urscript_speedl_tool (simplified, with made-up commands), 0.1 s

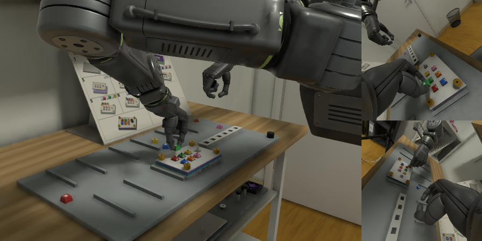R 107 222 930, 0 100 0, -86 0 -52, 4, tips 15 27 90, 15 52 92, 6 36 62, -8 34 55, -18 33 50. L -4 292 745, -1 100 0, -62 0 -79, 3, tips 13 -27 104, 14 -50 105, 6 -36 55, -8 -33 49, -17 -32 45. Base. Camera 361, 1 30 95, 100 -3 0

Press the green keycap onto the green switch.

right: speedl(in_tool([0.000, 0.000, 0.000, 0.00, 0.00, 0.00]), a=5)
right: rq_move(243)
right: set_thumb([0.000, 0.000, 0.000])
right: set_index([0.000, 0.000, 0.000])
right: set_middle([0.000, 0.000, 0.000])
right: set_ring([0.000, 0.000, 0.000])
right: set_little([0.000, 0.000, 0.000])
left: speedl(in_tool([0.009, -0.018, 0.013, -0.04, 0.01, 0.03]), a=5)
left: rq_move(255)
left: set_thumb([0.000, 0.000, 0.000])
left: set_index([0.000, 0.000, 0.000])
left: set_middle([0.000, 0.000, 0.000])
left: set_ring([0.000, 0.000, 0.000])
left: set_little([0.000, 0.000, 0.000])
set_base([0.000, 0.000, 0.00])
